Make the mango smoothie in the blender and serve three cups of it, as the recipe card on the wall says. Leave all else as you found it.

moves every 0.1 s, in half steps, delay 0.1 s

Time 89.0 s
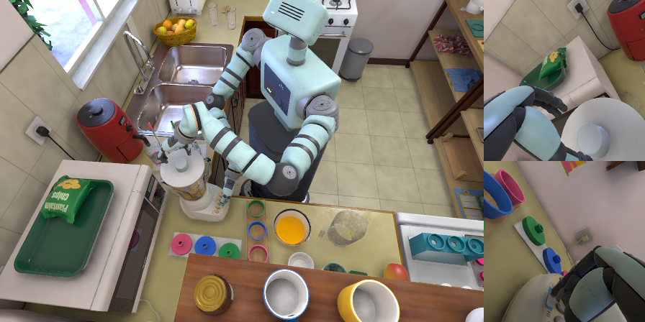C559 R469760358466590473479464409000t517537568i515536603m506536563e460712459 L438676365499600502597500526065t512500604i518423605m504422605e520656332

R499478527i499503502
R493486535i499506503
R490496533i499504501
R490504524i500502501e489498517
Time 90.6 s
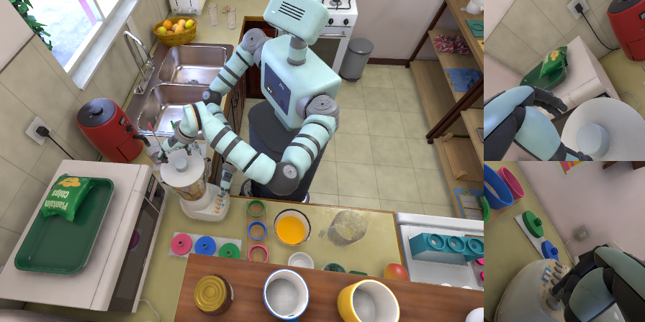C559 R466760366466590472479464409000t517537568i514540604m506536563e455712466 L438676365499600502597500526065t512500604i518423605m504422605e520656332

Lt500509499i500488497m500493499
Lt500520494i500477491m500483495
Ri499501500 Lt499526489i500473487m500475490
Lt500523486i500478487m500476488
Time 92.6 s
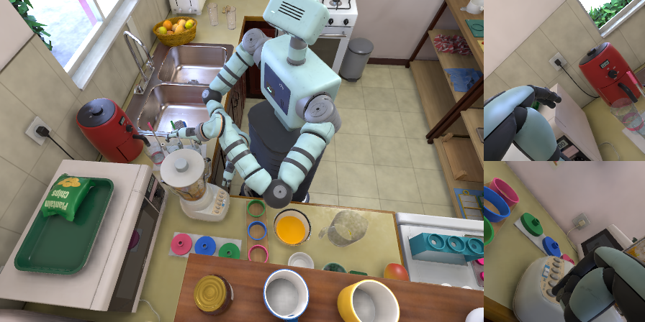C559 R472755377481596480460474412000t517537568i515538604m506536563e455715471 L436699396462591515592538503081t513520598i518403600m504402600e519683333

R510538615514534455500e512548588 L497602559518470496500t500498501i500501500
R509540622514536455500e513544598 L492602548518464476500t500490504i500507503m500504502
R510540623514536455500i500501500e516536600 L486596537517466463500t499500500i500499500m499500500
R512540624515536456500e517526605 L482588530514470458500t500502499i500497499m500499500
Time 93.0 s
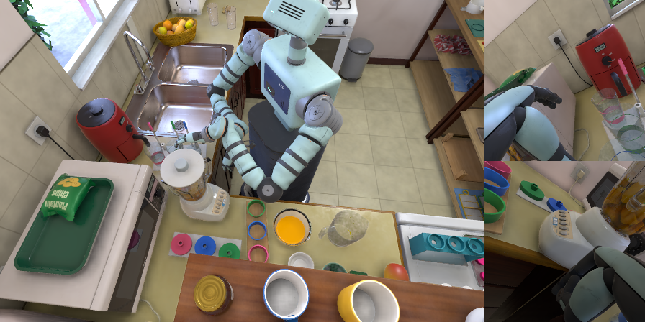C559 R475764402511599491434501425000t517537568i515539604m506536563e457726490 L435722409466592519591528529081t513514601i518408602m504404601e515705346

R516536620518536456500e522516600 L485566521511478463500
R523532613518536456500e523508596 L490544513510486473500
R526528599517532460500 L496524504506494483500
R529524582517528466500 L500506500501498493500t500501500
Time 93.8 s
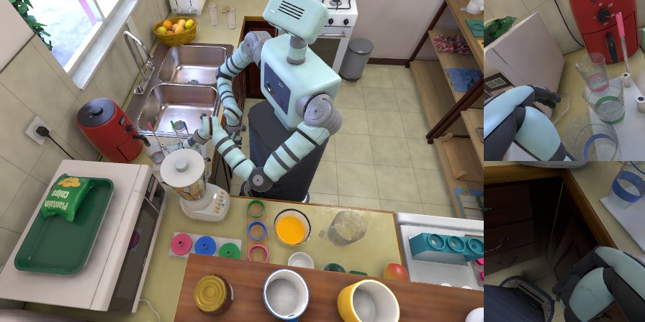C559 R484774439555583494422549461000t517537568i515540604m506536563e466730524 L432737413488596524590500544081t513519599i518403600m503402601e508710359

R503498500501500499500 L503496500
hold
hold
hold
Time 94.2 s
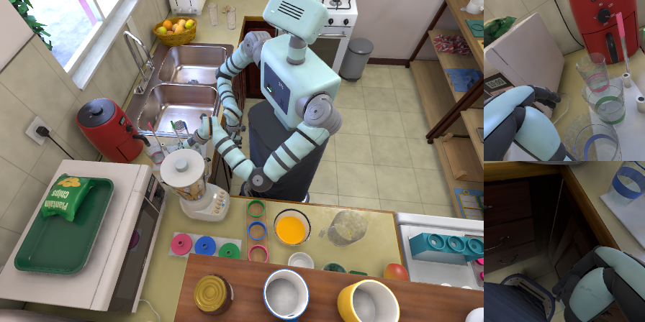C559 R485774439556583495422550461000t517537568i515540604m506536563e466729525 L432737413488596524590500544081t513519599i518403600m503402601e508710359

hold
R501498499
L503498497
R503498497
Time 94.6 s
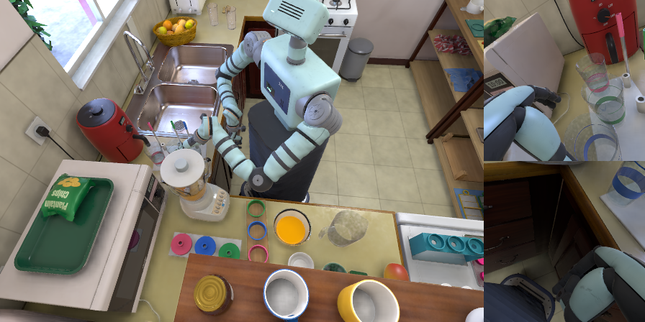C559 R484774439556583495422550461000t517537568i515540604m506536563e466729525 L432736413488596524590500544081t513519599i518403600m503402601e508710359

hold
R503498500
L503496500
hold
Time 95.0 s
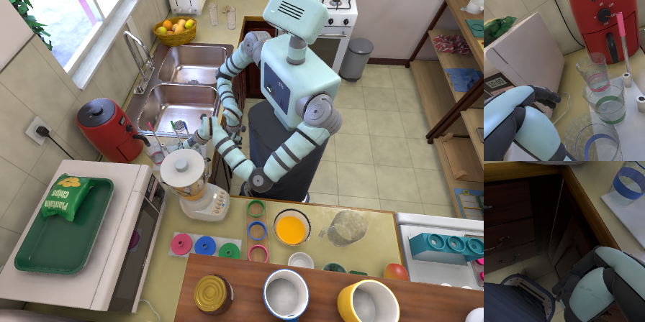C559 R485774439556583495422550461000t517537568i515540604m506536563e466730524 L432737413488596524590500544081t513519599i518403600m503402601e508710358

hold
hold
hold
hold
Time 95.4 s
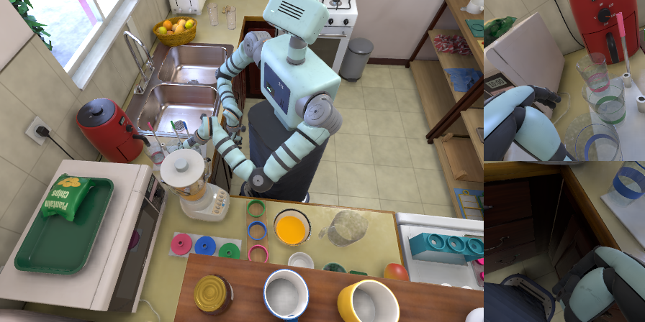C559 R485774439556583495422550461000t517537568i515540604m506536563e466730524 L432736413488596524590500544081t513519599i518403600m503402601e508710358

hold
hold
hold
hold
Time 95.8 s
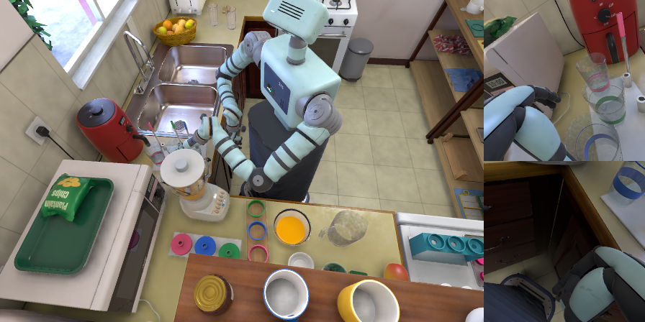C559 R485774439556583495422550461000t517537568i515540604m506536563e466730524 L432736413488596524590500544081t513519599i518403600m503402601e508710358

hold
hold
hold
hold
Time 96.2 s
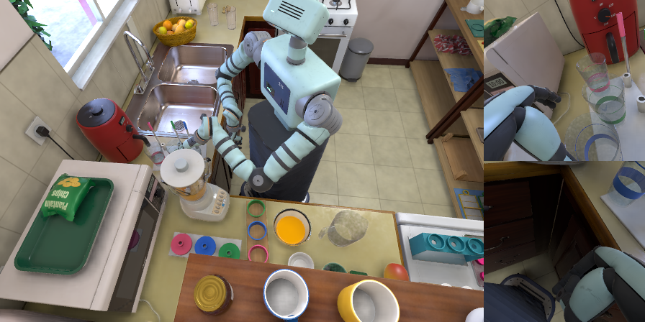C559 R485774439556583495422550461000t517537568i515540604m506536563e466730524 L432736413488596524590500544081t513519599i518403600m503402601e508710358

hold
hold
hold
hold
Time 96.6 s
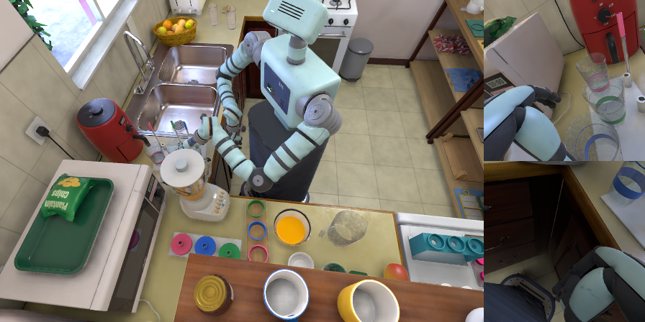C559 R485774439556583495422550461000t517537568i515540604m506536563e466730524 L432736413488596524590500544081t513519599i518403600m503402601e508710358

hold
L503508503
L501520504
L501532507
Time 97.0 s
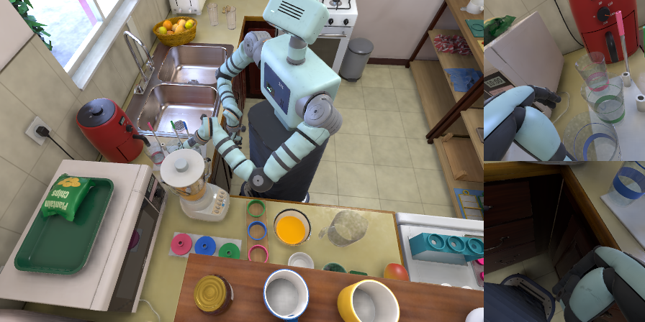C559 R485774439556583495422550461000t517537568i515540604m506536563e466730524 L432738413488596524590500544081t513519599i518403600m503402601e508710359

L500540511
L497540511
L499536510
L500526506
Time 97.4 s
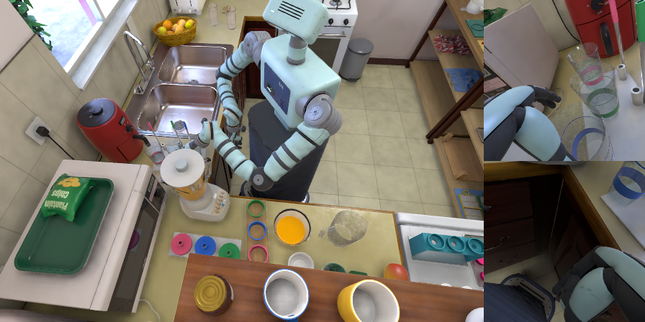C559 R485774439556583495422550461000t517537568i515540604m506536563e466730524 L431747415488596524590500544081t513519599i518403600m503402601e509714361

L501516504
L501506501
L501500501
hold
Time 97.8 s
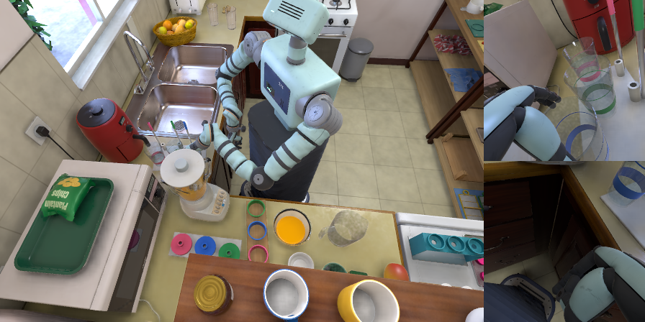C559 R485774439556583495422550461000t517537568i515540604m506536563e466730524 L430751416488596524590500544081t513519599i518403600m503402601e510715363

hold
hold
hold
hold
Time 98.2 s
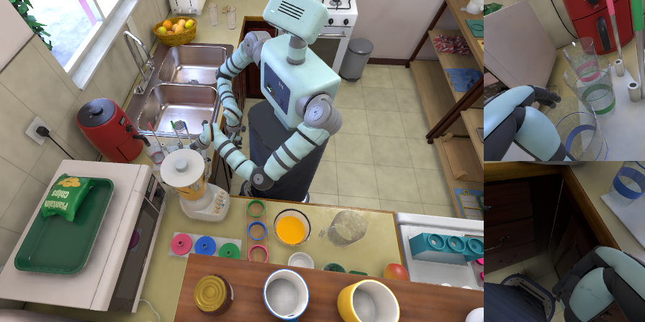C559 R485774439556583495422550461000t517537568i515540604m506536563e466730524 L430751416488596524590500544081t513519599i518403600m503402601e510715363

hold
hold
Lt500495502i500506503m500506503
Lt500495503
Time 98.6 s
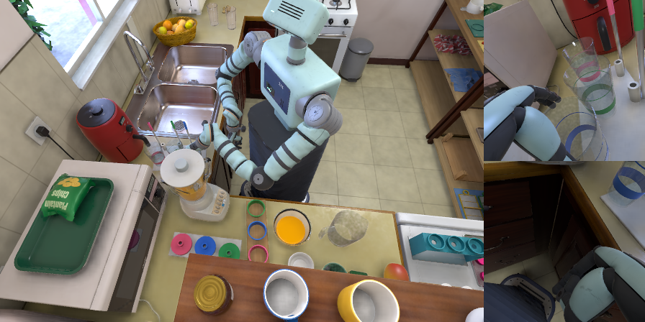C559 R485774439556583495422550461000t517537568i515540604m506536563e466730524 L430751416488596524590500544081t513519599i518403600m503402601e510715363

Li500506503m500506503
Lt500497502i500504503m500505502
Lt500493502i500504502m500505501
Lt500493503m500505501
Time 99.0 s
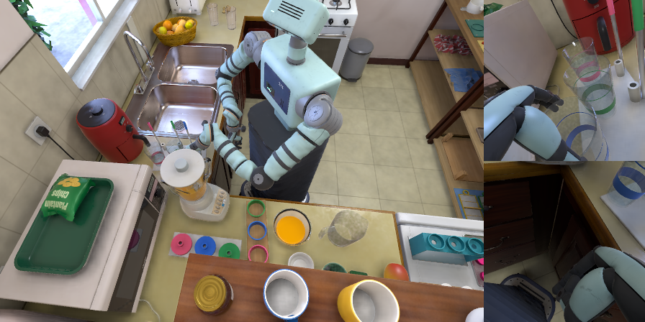C559 R485774439556583495422550461000t517537568i515540604m506536563e466730524 L430751416488596524590500544081t513514602i518409603m504410605e510715363

Lt500498501i500499500m500504501
Lt500501499m500506500
hold
Lm500504500
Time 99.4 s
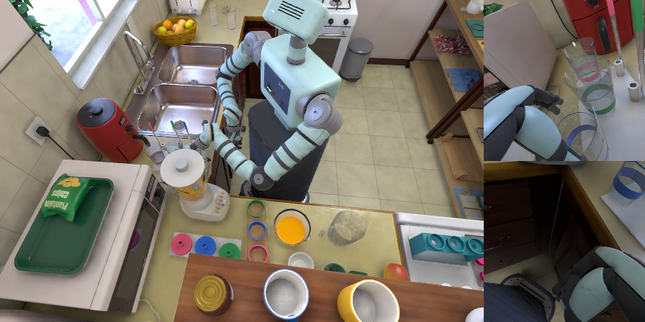C559 R485774439556583495422550461000t517537568i515540604m506536563e466730524 L430751416488596524590500544081t513512603i518407603m504416605e510715363

Lt500501500m500505500
Lt500502499m500505500
Lm500501500
Lt500495501i500505502
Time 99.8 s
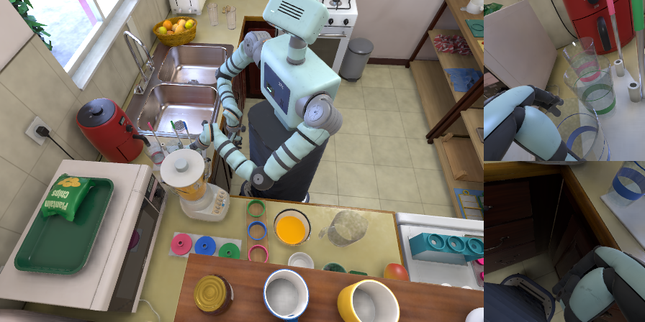C559 R485774439556583495422550461000t517537568i515540604m506536563e466730524 L430751416488596524590500544081t513514602i518408603m504420605e510715363

Lt500491502i500508502m500502500
Lt500489503i500509503m500503500
hold
Lt500491503i499506502m500505500
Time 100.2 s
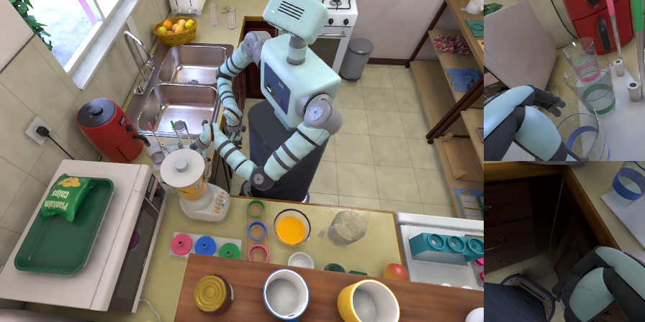C559 R485774439556583495422550461000t517537568i515540604m506536563e466730524 L430751416488596524590500544080t513509603i518413605m504420605e510715363

Lt500491503
hold
Li499507502m500504500
hold
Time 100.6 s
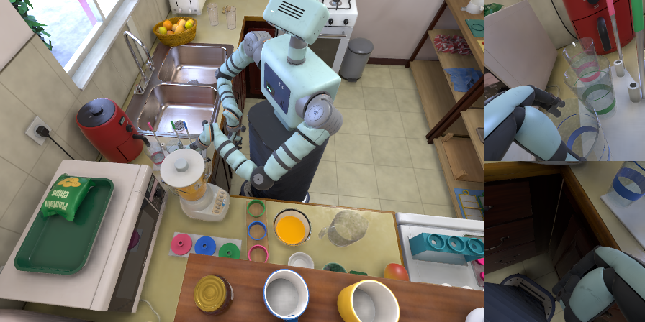C559 R485774439556583495422550461000t517537568i515540604m506536563e466730524 L430751416488596524590500544081t513512603i518412605m503420605e510715363

hold
hold
hold
L504490499
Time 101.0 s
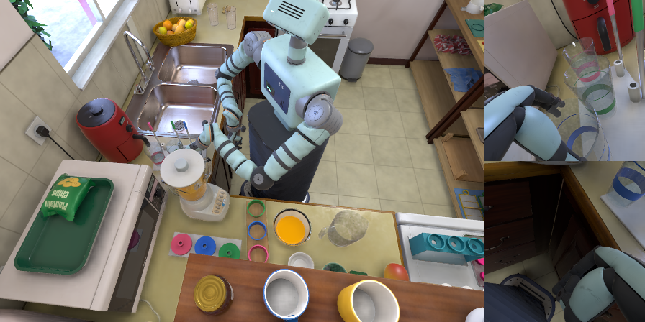C559 R485774439556583495422550461000t517537568i515540604m506536563e466730524 L430751416488596524590500544081t513512602i518412605m503420605e510715363

L508482500500502500500
L523470503501506501500
L537460503500510500500
L554458503500516500500
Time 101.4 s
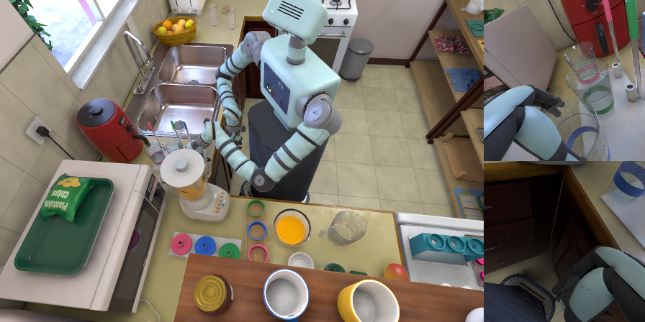C559 R484774439556583495422550461000t517537568i515540604m506536563e466730524 L434746416488596525591500541081t513512603i518412605m503420605e510715361

L566458504500522500500
L575460501500524500500e527490456
L578460493501524499500e531484449
L583462476501528499500
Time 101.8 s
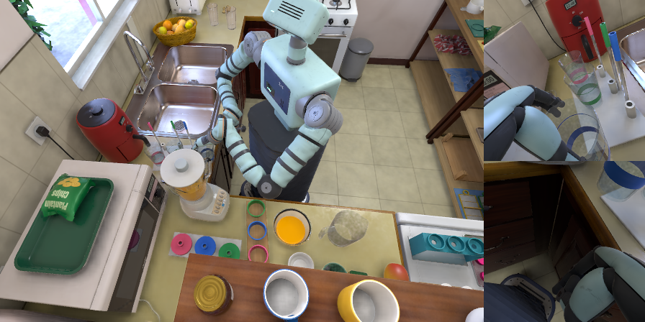C559 R485774439556583495422550461000t517537568i515540604m506536563e466730524 L448738417492596526596501526081t513512603i518412605m503420605e516714353

L590464457499532499500
L592470436500534497500
L586476419501534499500
L576486406501534499500
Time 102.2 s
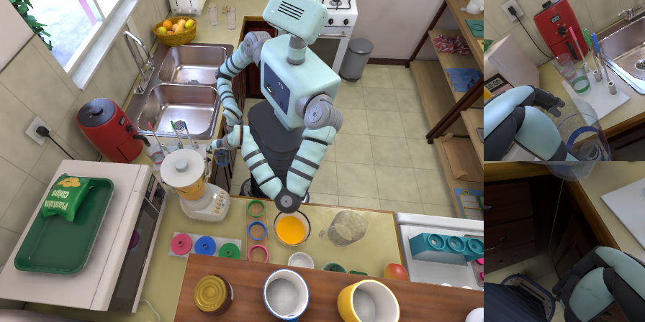C559 R485774439556583495422550461000t517537568i515540604m506536563e466730524 L467731405499596527600501503081t513512603i518412605m503420605e530708337

L566494396501536499500
L553502389500536500500
L542510387500534500500e606444475
L531516387499534499500e576458488
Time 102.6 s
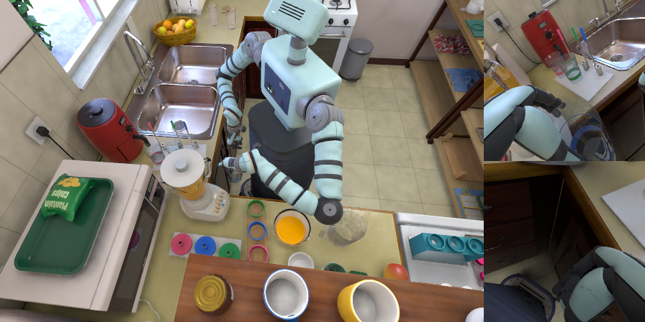C559 R485774439556583495422550461000t517537568i515540604m506536563e466730524 L481731382506596526597501476080t513510603i517414605m503420605e558695323

L521520385499534499500e549472496
L511526387500534500500
L502530393500534500500i500504501m501505500
L494534404499532501500
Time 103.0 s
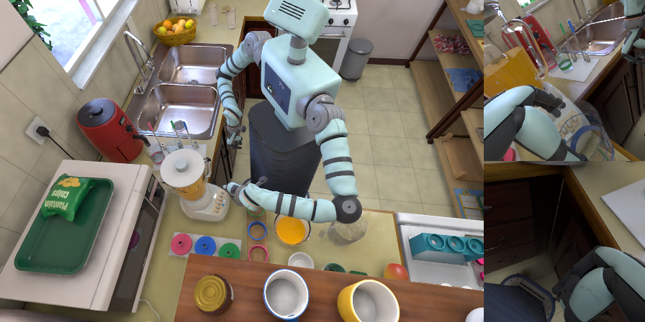C559 R485774439556583495422550461000t517537568i515540604m506536563e466729524 L485737356513596525588501452080t513510603i517414605m503421605e570690322

L485536415497528500500
L478536431497524500500
L477534444497522500500
L481534462497516500500
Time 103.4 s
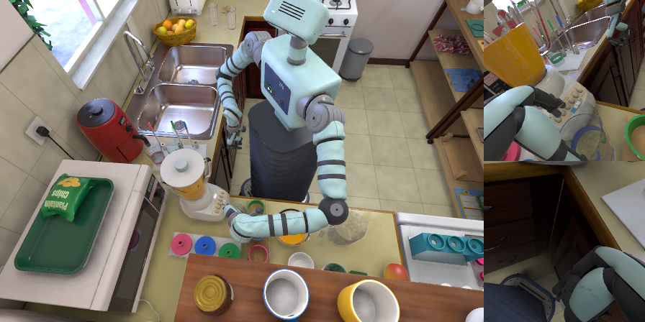C559 R485774439556583495422550461000t517537568i515540604m506536563e466729524 L481745338517596522576501435080t513510603i518414605m503421605e563695323

L487530479497510500500
L494522492496506499500
L499512499
hold
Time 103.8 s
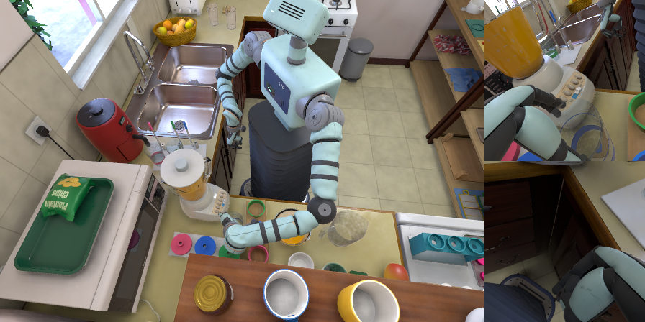C559 R485774439556583495422550461000t517537568i515540604m506536563e466729524 L479751333518596520572501431080t514510603i518414605m504421605e555699325

L503510500t497490502i499504501m500503500
hold
L501508499
hold
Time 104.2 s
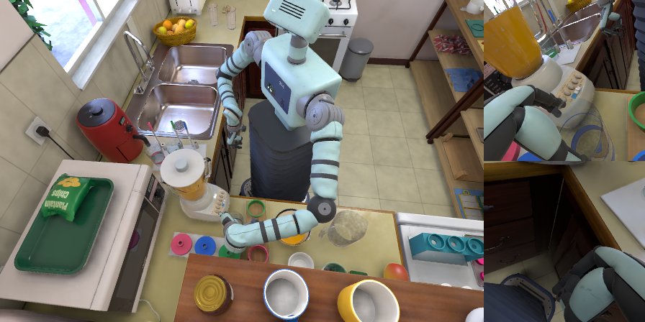C559 R485774439556583495422550461000t517537568i515540604m506536563e466729524 L479751333518596519572501430080t515510603i519414605m504421605e554699325

hold
hold
hold
hold
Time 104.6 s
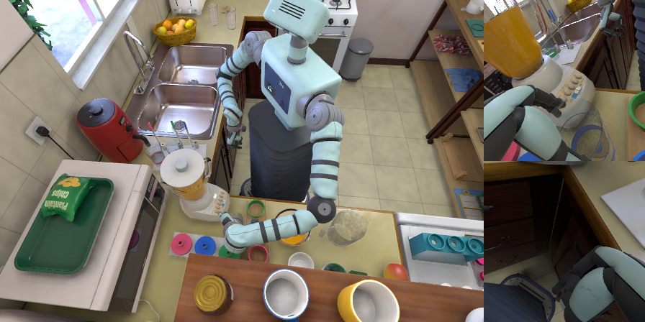C559 R485774439556583495422550461000t517537568i515540604m506536563e466729524 L479751333518596519572501430080t514510603i519414605m504421605e554699325

hold
hold
hold
Lt496491502
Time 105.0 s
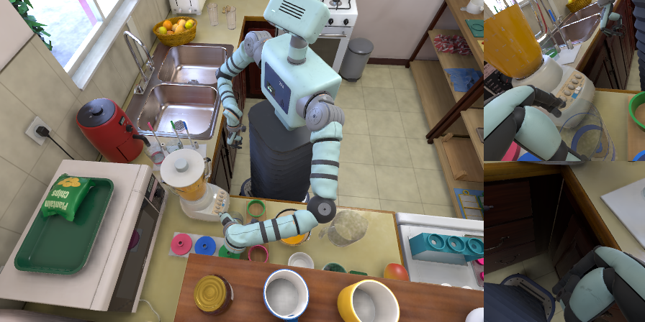C559 R485774439556583495422550461000t517537568i515540604m506536563e466729524 L479751333518596519572501430080t514510603i519414605m504421605e554699325

L500498500500500500500
hold
hold
hold
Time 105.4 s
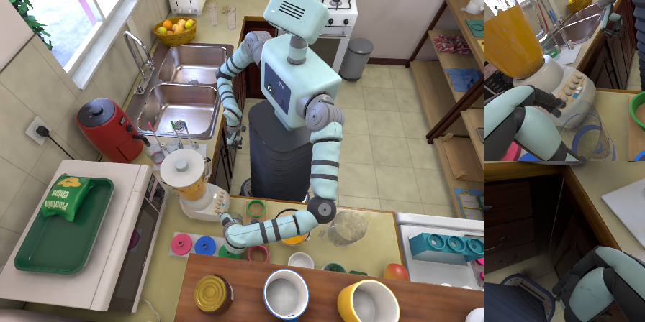C559 R485774439556583495422550461000t517537568i515540604m506536563e466729524 L478751333518596520572501430080t512510603i518414605m504421605e554699325

hold
L501496501500500500500
Lt500491503i499503501
hold
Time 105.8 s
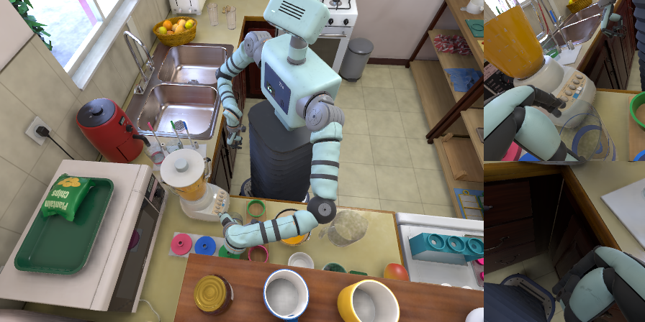C559 R485774439556583495422550461000t517537568i515540604m506536563e466729524 L478750332518596520572501431080t511510603i518414605m504421605e554699325

hold
hold
hold
L501500504t500494501i499502500m500503500
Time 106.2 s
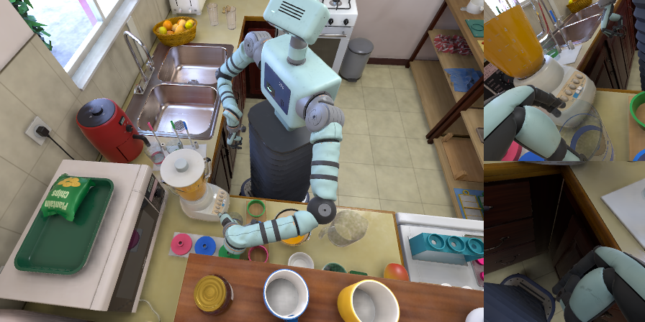C559 R485774439556583495422550461000t517537568i515540604m506536563e466729524 L478750332518596520572501431081t512511603i518414605m503420605e555699325

L503506506t500499500i500501500m500501500
L504510504499502499500t500501500i500499500m500499500
Lt500502499m500498500
Li500498499m500497500
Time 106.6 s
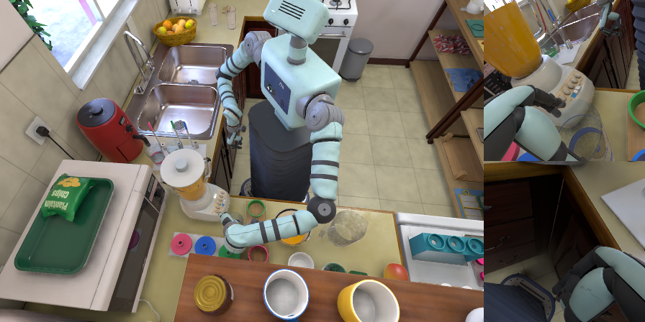C559 R485774439556583495422550461000t517537568i515540604m506536563e466729524 L479751333518596519572500430081t513512602i518414605m503421605e555699325

Lt499502499i500497499m500497500
Lt499506496i500490495m500490499
Lt503510494i499488493m500484496
Lt499507496i499489493
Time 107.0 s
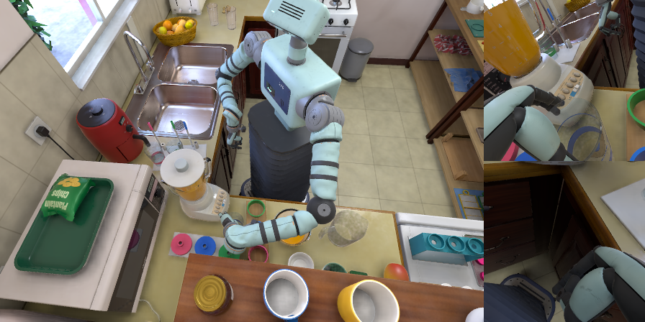C559 R485774439556583495422550461000t517537568i515540604m506536563e466729524 L479752333519596519571500430081t512517600i518408603m503413605e554699325

Lt500501499i500495496m500492496
Lt500497502i500498498
Lt501497502i500499499
L500494503t501498501i500499498
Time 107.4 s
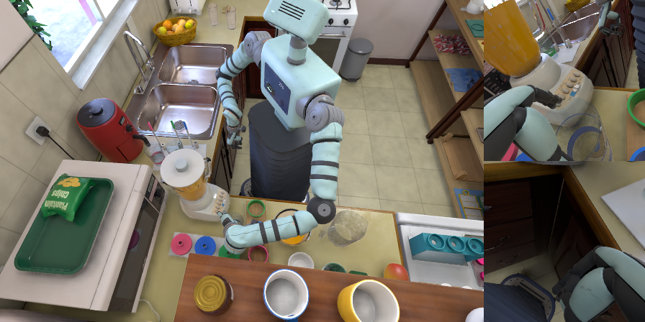C559 R485774439556583495422550461000t517537568i515540604m506536563e466729524 L479752333519596519571500430081t513520598i517405601m503403601e554699325

Lt499499500i500498498
L501494501i500497498
L501492501
L500490503
